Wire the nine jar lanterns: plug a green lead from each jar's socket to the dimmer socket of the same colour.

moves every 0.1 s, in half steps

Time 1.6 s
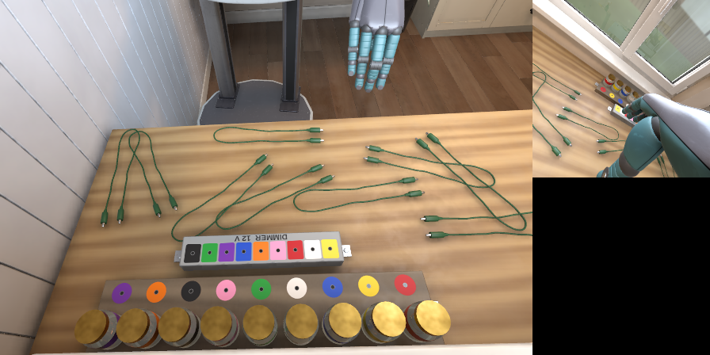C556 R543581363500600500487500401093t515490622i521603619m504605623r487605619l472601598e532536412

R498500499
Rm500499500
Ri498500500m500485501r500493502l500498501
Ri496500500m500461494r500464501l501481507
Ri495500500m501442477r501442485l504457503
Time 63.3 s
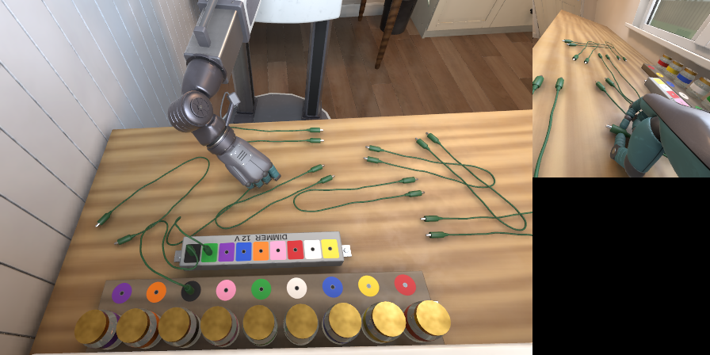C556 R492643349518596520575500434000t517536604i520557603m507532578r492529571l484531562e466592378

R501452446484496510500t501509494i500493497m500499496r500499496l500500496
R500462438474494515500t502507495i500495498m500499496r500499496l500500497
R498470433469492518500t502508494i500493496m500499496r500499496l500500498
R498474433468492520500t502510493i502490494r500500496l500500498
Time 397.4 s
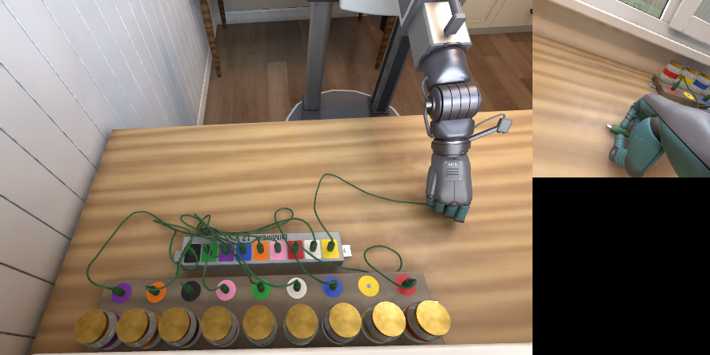C556 R594646325529595493475500403000t518535604i519560604m506536586r492531578l482532570e584593380

Rt501509494i502490493m500498496r500499496l501499496
Rt501514492i503485490
Ri503487491m500498496r500499496l502499496
Rt501515492i502486491m500498496r500499496l502500496
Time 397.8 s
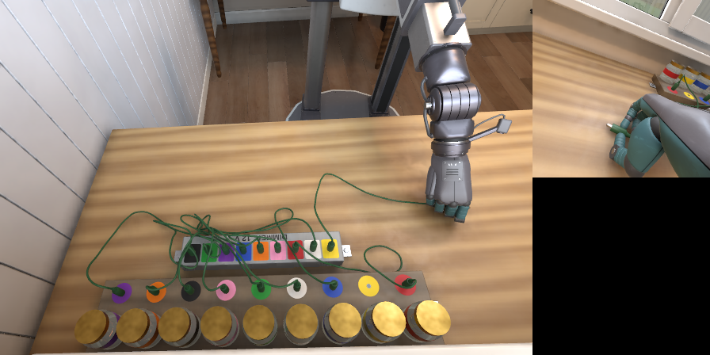C556 R594646325529596493475501403000t518536603i519557602m507534582r492530574l483531565e584593380

Rm500499496r500499496
Rm500499496r500499496l501499496
Rm500499496r500499496l500499496
Rt502515490m500499496r500499496
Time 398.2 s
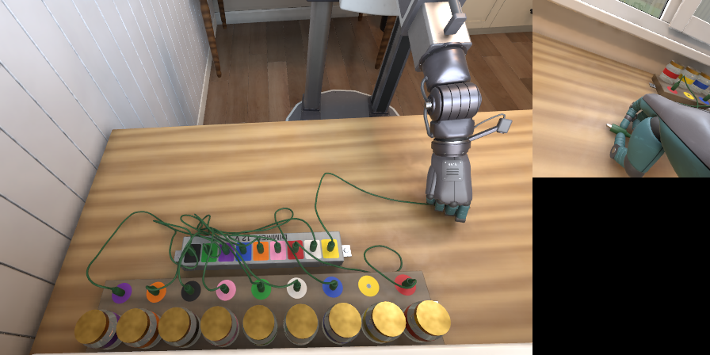C556 R594646325529596493475501403000t518537604i520557603m507532577r492529570l484530560e584593380

R494494495500498503500i502486492m500499496r500499496l500500497
R482470487498494506500m500499496r500499496
R469452482495490509500t501512492i501489494m500500496r500500496l500501498
R460450479491482514500t500507495i501494497r500500496l500501498
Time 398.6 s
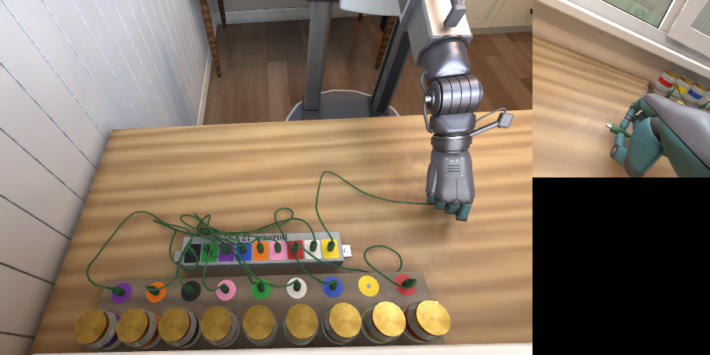C556 R589639322524597492480497402000t518536604i521557603m507532572r492528566l483531557e581589378

R458460478487474518500t500506495m500501498
R458466475485472521500t501508494i499493496m500501498r500500497l501500500
R458472475486472523500t502510493i501490495
R457474477486472523500t502511492i502489493
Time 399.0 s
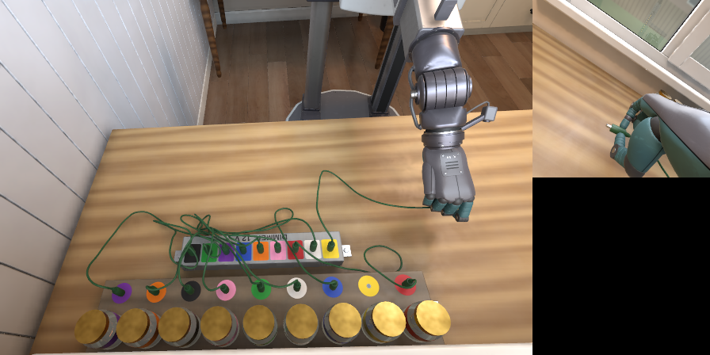C556 R580632317511599487502486401000t518537604i520558604m507533570r492528564l483531556e574584376

R455476476486472523500t502513491i502487492
R455476476486472523500t502514489i502486491
R455478476488472521500t501515489
R455478476488472521500
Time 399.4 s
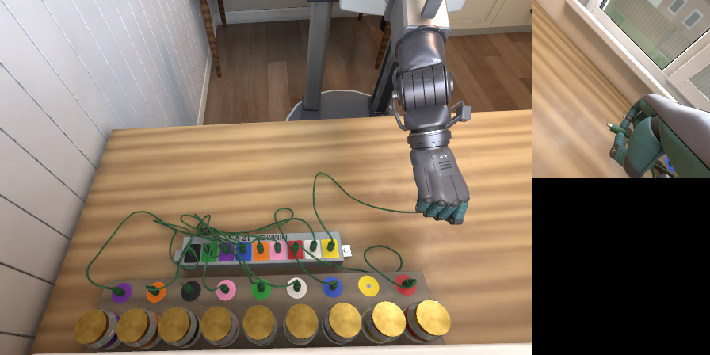C556 R570627312499598478525479405000t518537604i519557604m507533570r492528564l483531556e566581373

R455480476486472523500
R454480477485472521500
R455480476485472521500
R454480474486472523500
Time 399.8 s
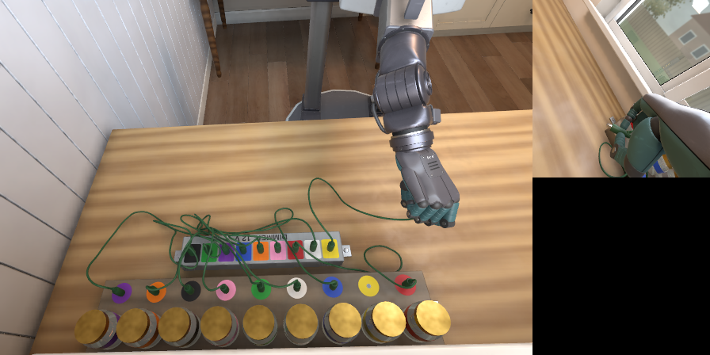C556 R561623307489594467547476415000t518537604i519557604m507533570r492528564l483531556e557579369

R456480474486472523500
R455480476486472523500
R456480474486472523500
R455482473488472521500
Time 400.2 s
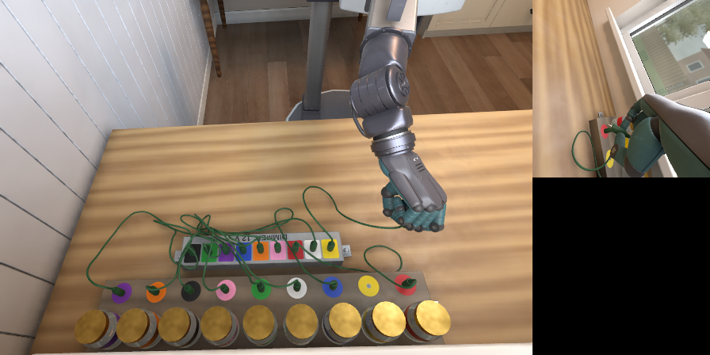C556 R551618301482588455567478429000t518537604i519557604m507533570r492528564l483531556e548577365

R458482473488472521500
R456482471486472523500
R459484468486472523500
R460484467486472523500
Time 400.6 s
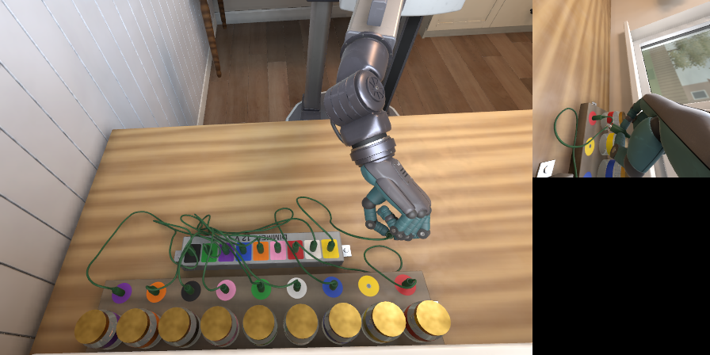C556 R542614294479580443583484447000t518537604i519557604m507533570r492528564l483531556e538575359

R465488463488472521500
R476494457486472523500
R486508452486472523500
R495528456488472521500
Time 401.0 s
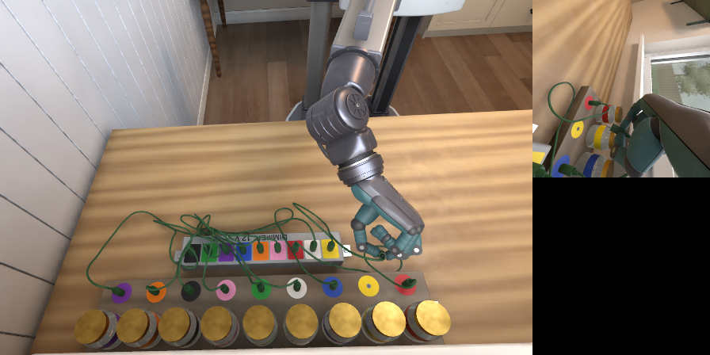C556 R538614285479570432594495466000t518537604i519557604m507533570r492528564l483531556e531575350

R498546465489476517500
R500554482494488510500i502488493
R499548492496496505500t501510492i502492496
R501528498499498502500t500507494i500495498
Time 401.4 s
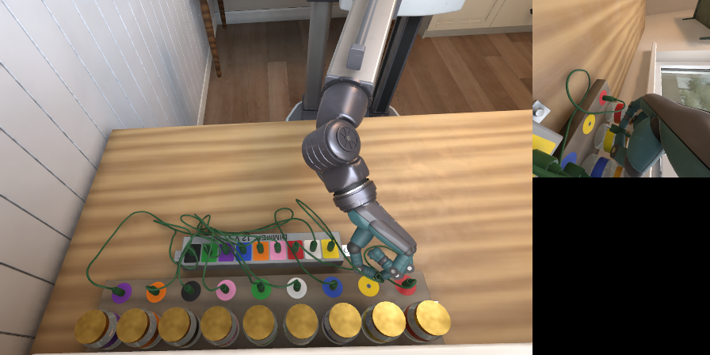C556 R538624281481566427597500475000t518537604i521558604m507533570r492528564l483531556e530584345

hold
hold
Rt500506495i501492496
R498500499
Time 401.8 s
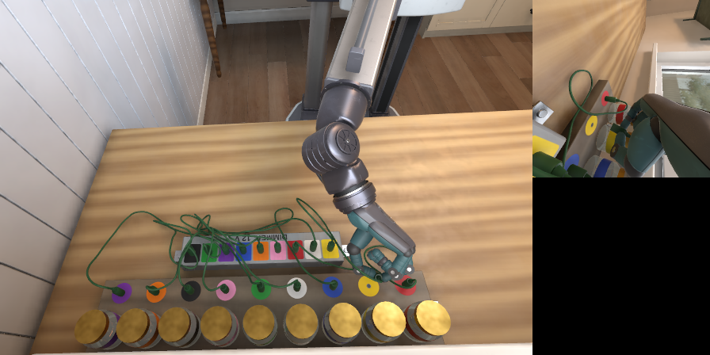C556 R538624281481566427597500475000t518537603i519559605m507533570r492528564l483531556e530586345

hold
R498504499496500502500t500508494i502490494
R500516497483500504500
R498526496472500505500
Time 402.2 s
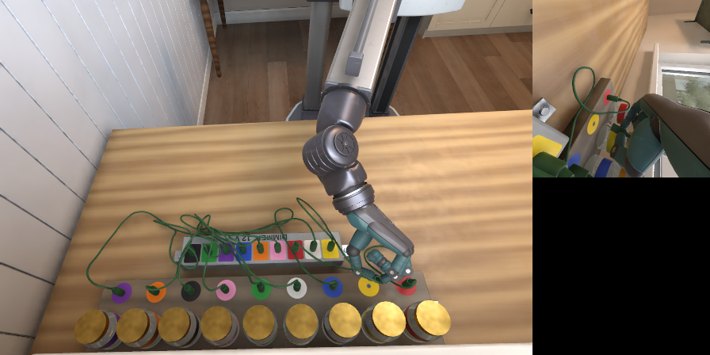C556 R538626280480560422597500475000t518537603i519559605m507533570r492528564l483531556e530588346

R497528495471500507500
R497522495476500506500
R498516499485500503500
R498508499490500502500
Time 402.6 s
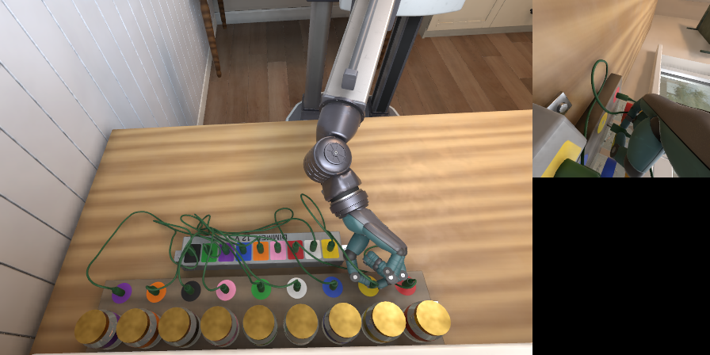C556 R538630279478546414597500475000t518537603i519559605m507533570r492528564l483531556e531598350

hold
hold
R500500500
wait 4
R500500500
hold
hold
R501502498
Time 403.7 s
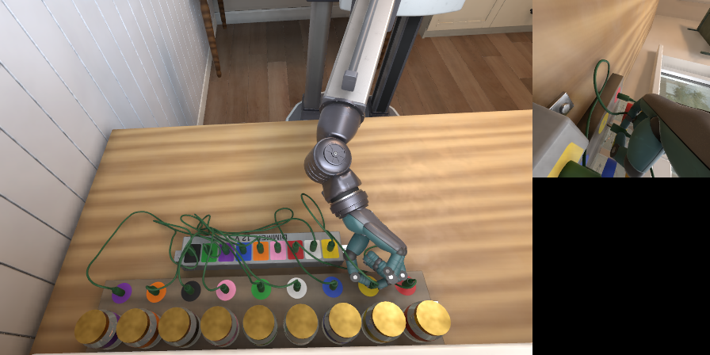C556 R538630279478545414597500475000t518537603i519559605m507533570r492528564l483531556e531599350

R501506498
R501508498t501508496i503489493
R498508499
hold
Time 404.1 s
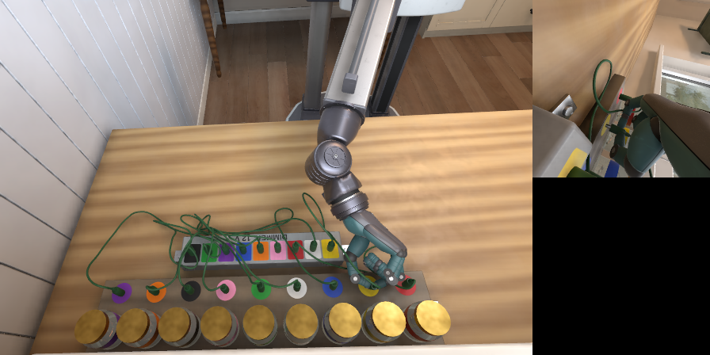C556 R538631279478545414597500475000t518536604i525557603m507533570r492528564l483531556e531600350

R499504502t501511494i497490494
R497506503t501513492i496489493
R496506505t502515490i496488492
R495506503t503517489i498486490
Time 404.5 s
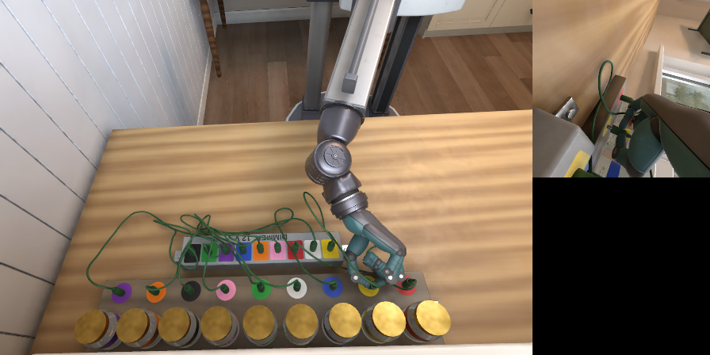C556 R538632280478545414597500475000t516537605i521557603m507533570r492528564l483531556e531600350

R499504502t505519487i502483488
R500504500t505521485i504481486
hold
hold
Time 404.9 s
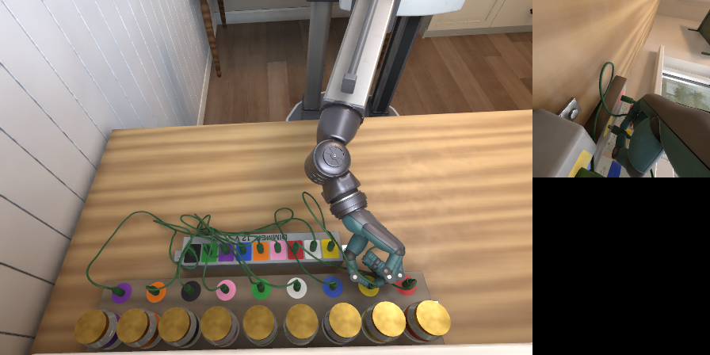C556 R538632280478545414597500475000t516537605i519556603m507533570r492528564l483531556e531601351

hold
hold
hold
R500502500
R500504503
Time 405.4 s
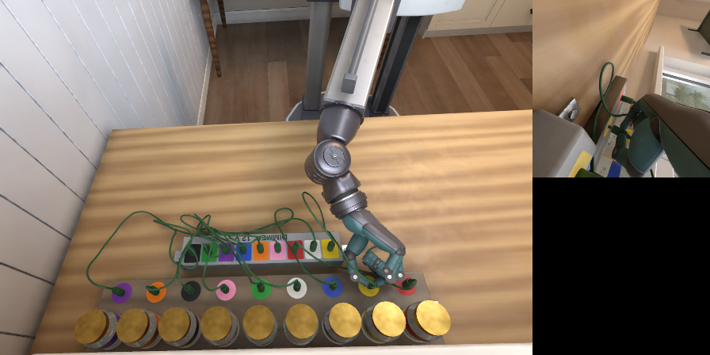C556 R538632280478545414597500475000t516537605i519556603m507533570r492528564l483531556e531601351

R501506506
R502506507
R502506504
R500508500
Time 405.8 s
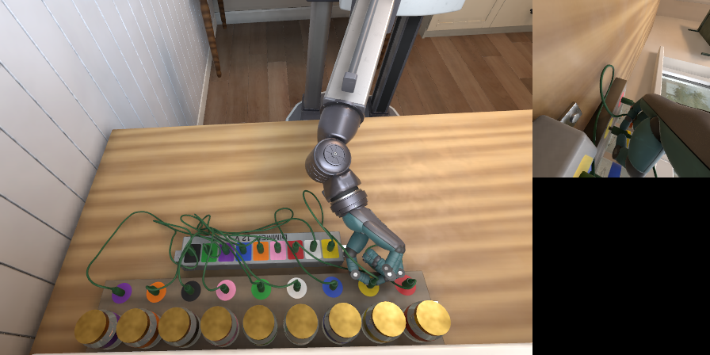C556 R538633281478545414597500475000t515537605i519557604m507533570r492528564l483531556e532601352

hold
hold
hold
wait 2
R502510501t506527478i506476478
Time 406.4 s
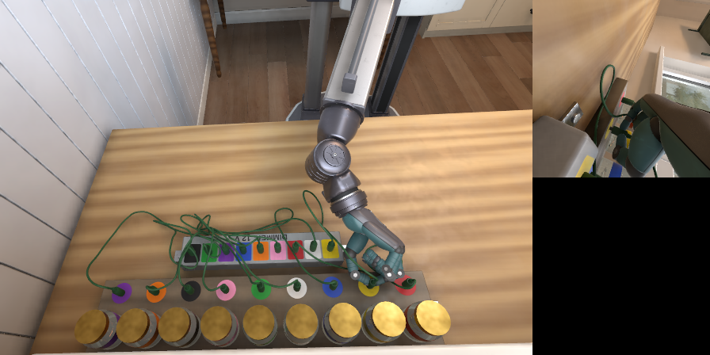C556 R538633281478545414597500475000t515537605i519557604m507533570r492528564l483531556e531601352

R502514504t507528476i507475476
R500518500t508528475
R499522494i507475475
R499524494
